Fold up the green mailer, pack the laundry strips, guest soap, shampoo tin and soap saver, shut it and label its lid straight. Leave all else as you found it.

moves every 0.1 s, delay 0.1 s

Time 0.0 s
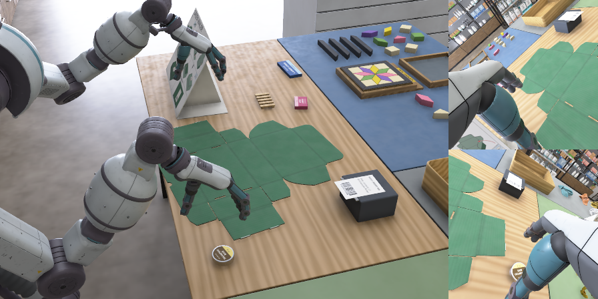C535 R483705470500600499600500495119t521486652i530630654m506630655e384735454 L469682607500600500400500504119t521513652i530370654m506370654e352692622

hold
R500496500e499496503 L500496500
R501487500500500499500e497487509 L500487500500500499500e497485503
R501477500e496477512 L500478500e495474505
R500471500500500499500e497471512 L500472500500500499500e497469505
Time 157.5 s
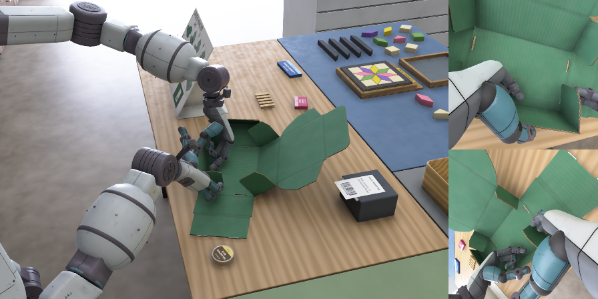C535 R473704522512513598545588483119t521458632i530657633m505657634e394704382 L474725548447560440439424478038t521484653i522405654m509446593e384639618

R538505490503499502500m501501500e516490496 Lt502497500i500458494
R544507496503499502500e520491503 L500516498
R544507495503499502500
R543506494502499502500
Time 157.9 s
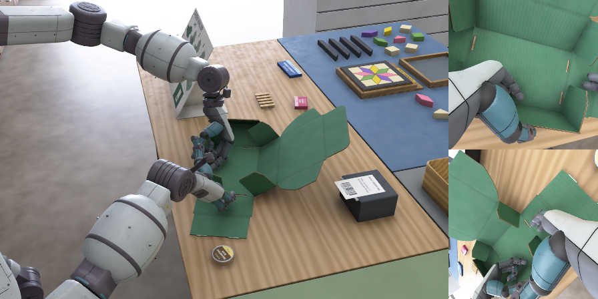C535 R485705516511509599544589487119t521458632i530657633m506658634e398699377 L474725548447560440439424479037t522483653i522405654m509446593e384639619

R542507494502499502500
R542507495502499502500
R543507495503499502500
R543506495503499502500
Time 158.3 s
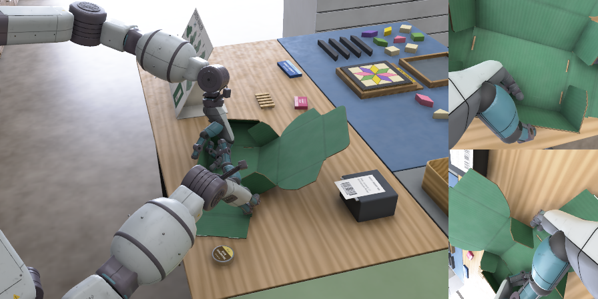C535 R502706513508505600542590492119t521458632i530657633m506658634e406696381 L474725548447560440439424479037t522483653i522404654m509446593e384639618

R536506501 Lt502498500
R522505514500500500500
R511505526499500498500
R507504530498500498500 Lt502499500
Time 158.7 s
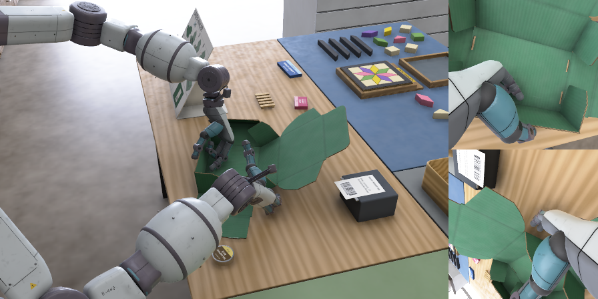C535 R515707515506502600541591496119t521458632i530657633m506658634e413695388 L474725548447560440439424479037t522483653i522404654m509446593e384639618

R503504526497498496500m499500499e509502515
R495505516496496491500e502500502
R488505508495495487500
R485504505494495485500
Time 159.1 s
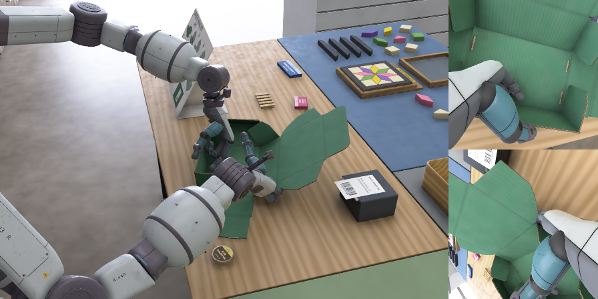C535 R515708525503506600549587494119t521458632i530657633m506658634e416696395 L474725548447559440439424479037t523483653i522405654m509446593e384639619

R485506506494496485500
R485508508494497485500
R484510508494498485500i500499501
R484510508494499485500
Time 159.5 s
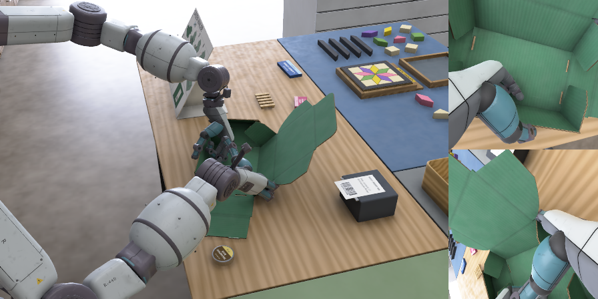C535 R507710527499515599568573490119t521458632i530658632m506658634e412698392 L474725548447559440439424479038t523483653i522405654m509446593e384639618

R484511509494500485500 Lt501499500
R486511510493501486500i500498502
R488512511493502486500
R489512511492503486500
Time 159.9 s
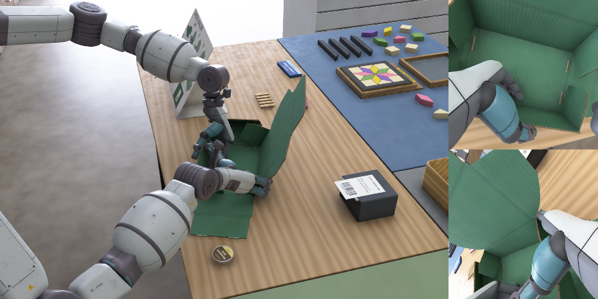C535 R499713530504524597583553484119t521458632i530659632m505658634e405703392 L474725548447560440439424479038t522483653i522404654m509446593e384639618

R492510509494503489500
R497506506497502495500i500497502
hold
hold
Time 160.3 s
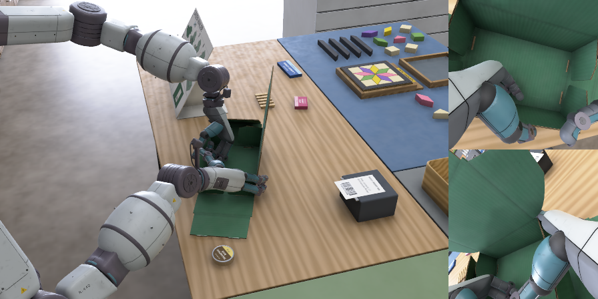C535 R496717532512532594590537476119t521458632i530658632m506658634e397710397 L474725548447560440439424479038t522483653i522404654m509446593e384639618

hold
R500505501498500498500i501497502e498500499 L500516497499496504500
R498508500496501495500e493503500 L500515497499492505500
R497508499496501493500 L500515497499490506500
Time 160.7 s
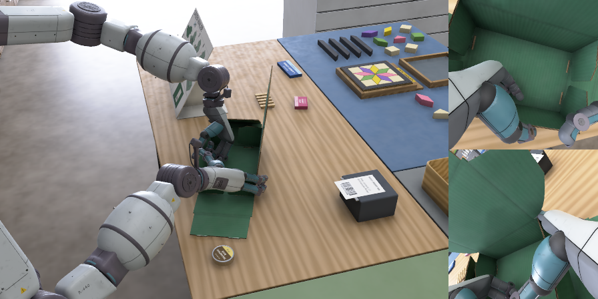C535 R495717532513532594590536475119t521458632i530658633m506658634e396710397 L474725548448559439440423477038t522483653i522405654m509446593e384639619

R497509498496501493500 L500515497499490506500
R498512499497502493500
R499514500497501494500i499499501 L499516497499498503500
R500512501498501497500
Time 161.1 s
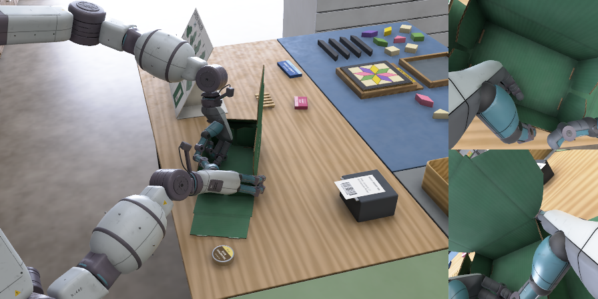C535 R494720531518536592593524472119t521458632i531656634m505658634e391712398 L475724547454557432447421470038t521483653i522404655m509446593e383639620

Rt496500500
R502509501500501499500 Lt503500500
Rt493501500i498499501
Rt492501500 L500513498t502499500i499481499
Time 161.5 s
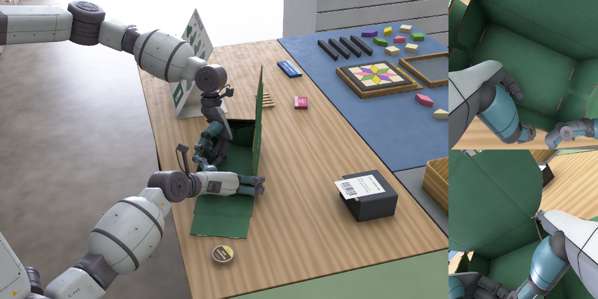C535 R493721531519537591594521472119t526457632i531657633m506658634e390713398 L475725547454557432447421470038t521484653i522404655m509446593e383639620

Rt491501500 L501500501t500499500i499499500
Rt490502500 L502484504i500507500
Ri499498500 L504465508t500495500i500505500e499481507
Rt489503501 L505453511t501482498i502517498m500500497e499474508
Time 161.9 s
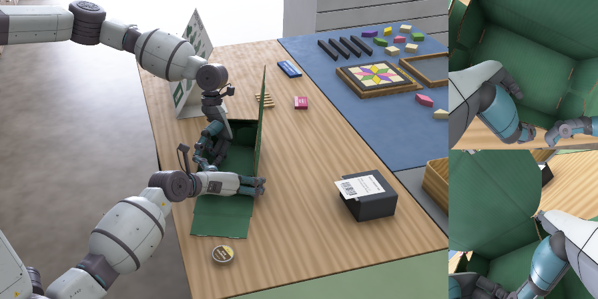C535 R494721531519538591593522471119t526456631i530658633m505658634e391713398 L475722548453556432448420470039t521483653i521403655m509446593e382638620

Rt489504501 L505454516t502469494i504526494m500501496e498477508
Ri500499501 L506461523500501500500t500501500i500501500m500500501e496481508
Rt496502501i501499500 L507473533501501496500t499509502i499494502e490484512
Rt498504503i501498502m500499501 L507484540503501491500t499511503e482487516
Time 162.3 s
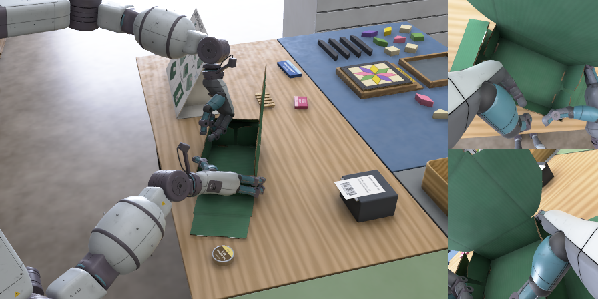C535 R493720531519537591593523472119t523457631i529657632m505658634e391713398 L477702555453556432448420470005t522462650i524425652m509447590e381628625

R500509501500500497500 L505493545505502487500t500498500i500501500m500499500e476492520
R499508501t497504503 L504495546505502485500t501484497i502514497m500500497e473494521
Rm500499500 L503498546505501484500t500495500i500502500m499500500e470497521
Rt496504503 L504497547506501483500t499502501i499495501m500500501e469497520
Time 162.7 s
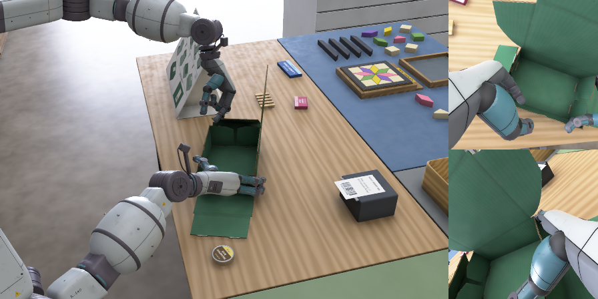C535 R494721531518537591593523472119t526457631i530657633m506657634e391713398 L479697573463568437434433467016t522469652i523418654m509446592e371624632

L504500547506501484500e470499518
L503504545506501484500e471502516
Rt495503502 L503512541506501484500t500501500e472507514
L503520536506501485500e475511510
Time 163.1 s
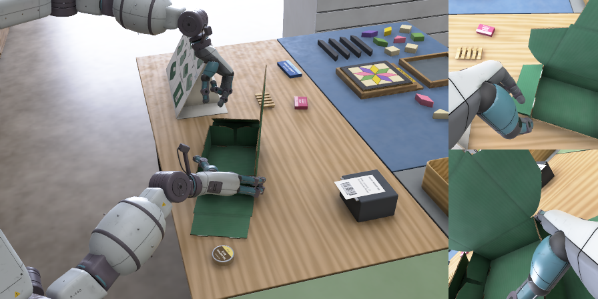C535 R494721531518537591593522472119t527457632i530657633m506656634e391713398 L481696594480581445419454463020t521470653i523414655m509446593e358623640

L501519521503501490500e484509506
L501507507501500496500e493503502
hold
hold
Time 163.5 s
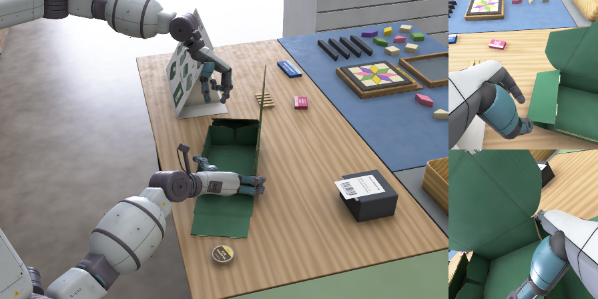C535 R494721531518537591594522472119t527457632i530657633m506656634e391713398 L482702604491586449413469462020t521470653i522414655m509446593e351626643

hold
hold
L500503501
Rt495502501i500499500 L499504501
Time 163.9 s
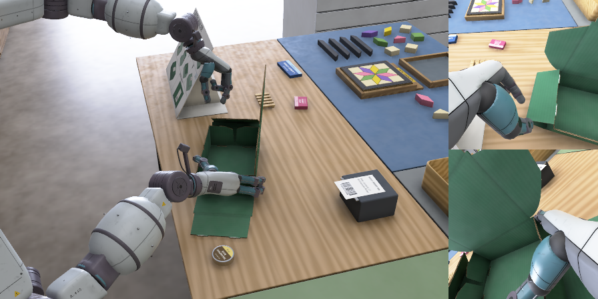C535 R494721531518537591593522472119t527457632i530657633m506656634e391713398 L482702604492586450413469462020t521470653i522414655m509446593e351626643

hold
L500502500
Rt495503502i500499501
Rt495504503i500498502
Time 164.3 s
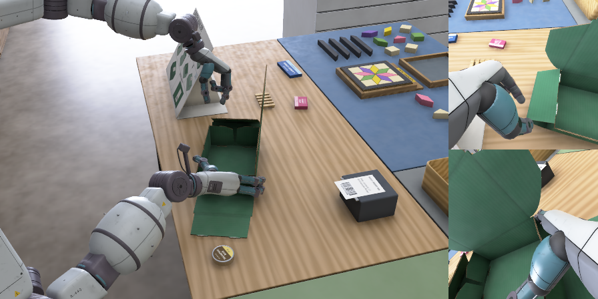C535 R494721531518537591593522472119t527457632i530657633m506656634e391713398 L482702604492586450413469462020t521470653i522414655m509446593e351626643

L500507501
R499509501 L500526502
L500545503
R499510501t494503502 L500553504500499500500e505521494
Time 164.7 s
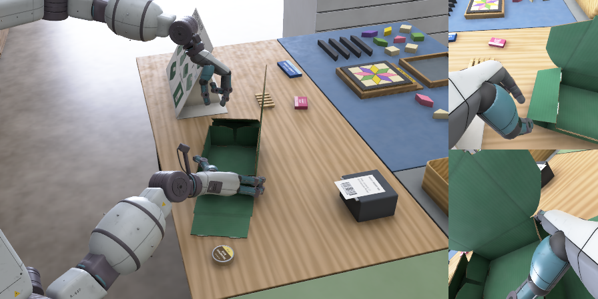C535 R493721531518537591593522472119t527458632i530657633m506656634e391713398 L482706604491586450413469462020t521470653i522414655m509446593e351628642

Rt493502501i499499501 L499545501e504516495
Ri499499500m500501500 L498526490
Rt493501500i499500500 L498507482499500501500
L500492483497503505500
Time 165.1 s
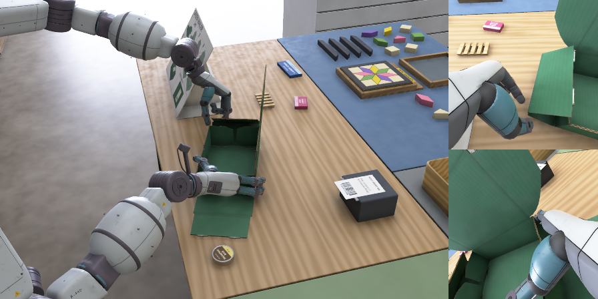C535 R493721531518538591593523472119t528457632i531657633m506656634e391713397 L481725603491586449413469462020t521470653i522414655m509446593e353635640

Rt493502501i499499501 L501486487495506509500
L503485489493505512500
L503488489493501513500
L503491489495495513500e519493491
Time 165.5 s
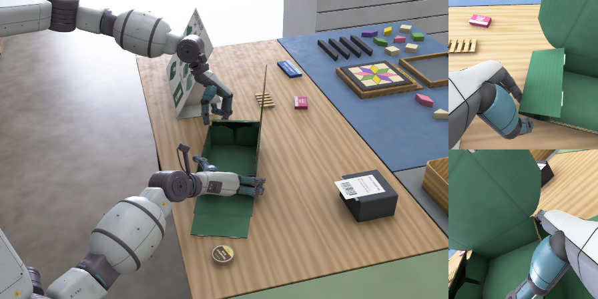C535 R493721531518538591593522472119t528457632i530658632m506657634e391713398 L481719596479580444416457469020t521470653i522413655m509446593e359635637

L503492488497490512500e515490494
L502495488500486510500e510489497
L501498489502485508500i500501500
L501498490504484507500
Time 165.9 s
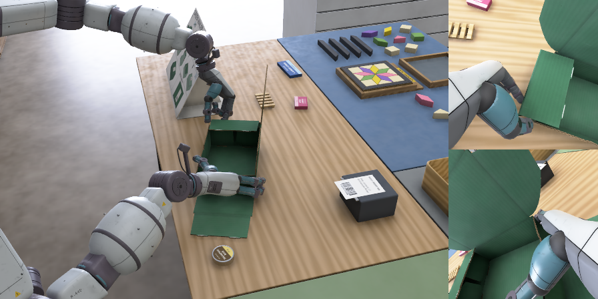C535 R493721531518538591593523472119t528457632i530658632m506657634e391713398 L481716591474573437429441461020t521470653i522413655m509446593e365631635

L501499491505484506500
L501500491506485505500
L501500491507485505500
L501501490507484505500
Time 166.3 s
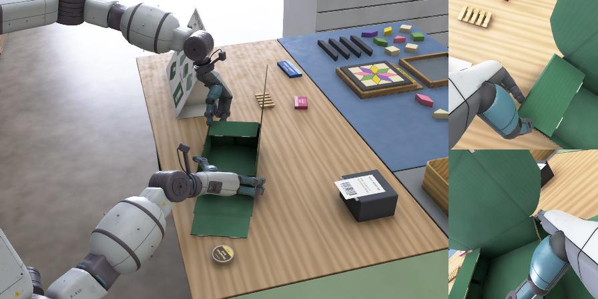C535 R493721531518538591593523472119t528457632i530658632m506657634e391713398 L482715587483576437446439442020t521470653i522414655m509446593e367627634

L502501491506486504500e510489495
L501501494504493502500
hold
hold
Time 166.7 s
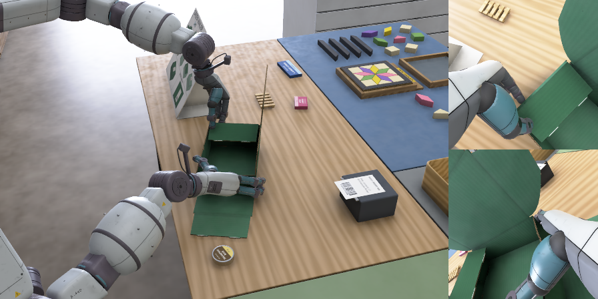C535 R493721531518538591593523472119t528457632i530658633m506657634e391713398 L483715583491580441462442428020t521470653i522413655m509446593e371623633

hold
hold
hold
L501500499
hold
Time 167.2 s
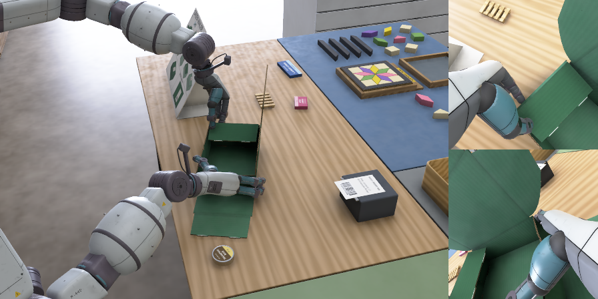C535 R493721531518538591593523472119t528457632i530658633m506657634e391713398 L483715583491580441462443428020t521470653i522413655m509446593e371623633

hold
L500502497505496501500
L501503494512491501500i500502500
L501503492515489501500
